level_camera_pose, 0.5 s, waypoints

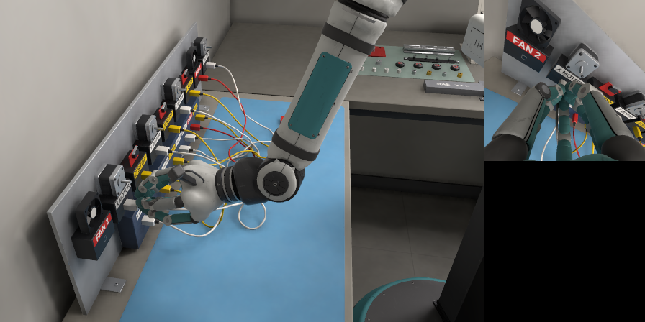R -175 532 616, -92 34 17, 28 29 92, 4, tips 0 -10 147, 13 -3 149, 4 6 146, -8 11 149, -11 -4 148. Camera 688, -1 59 81, 100 1 0
R456633404408534517528529592004t500500500i500500500m500500500r500500500l500500500

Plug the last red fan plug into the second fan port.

R462631403407532517527529592015t500497499i500499497m504505501r500500498l498499498
